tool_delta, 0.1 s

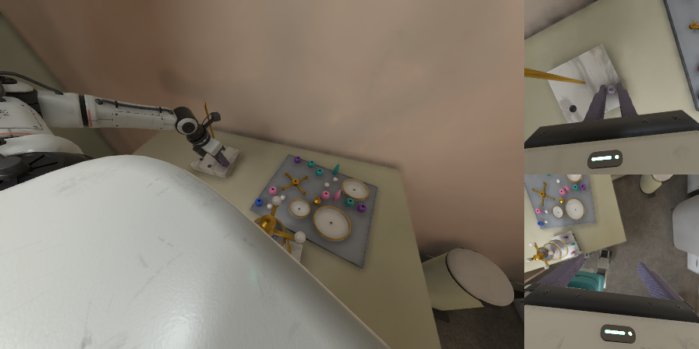R 308 91 -24, 0 100 0, 71 0 -70, 128. L -162 515 522, 23 93 29, 79 0 -61, 26. Base. Head 45 49. Camera 565, 0 75 66, 100 0 0

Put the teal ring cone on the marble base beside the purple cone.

R500500500 L498502474500500500500 B500500500
